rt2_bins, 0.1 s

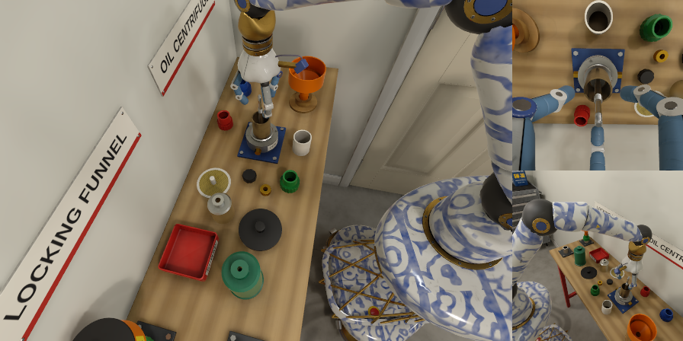R 470 -321 171, 0 0 -100, 71 70 0, 63, tips 0 -40 147, 34 20 147, -34 20 147. Base. Camera 474 164 665, 3 -51 -86, -100 4 -6

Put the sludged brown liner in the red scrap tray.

0 128 128 128 128 128 128 142 128 128 128 128 128 128 128 128 128 128 128 128
